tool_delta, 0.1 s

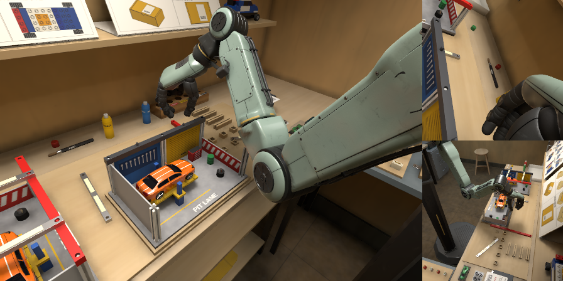R -66 329 608, 4 98 18, -100 4 0, 27, tips 20 33 149, 31 79 150, 8 79 150, -14 49 79. Base. Camera 1292, 5 57 82, 100 -8 0

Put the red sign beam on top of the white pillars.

R484493511499496483501t500500500i500499500m500500500r500500499 B500500500
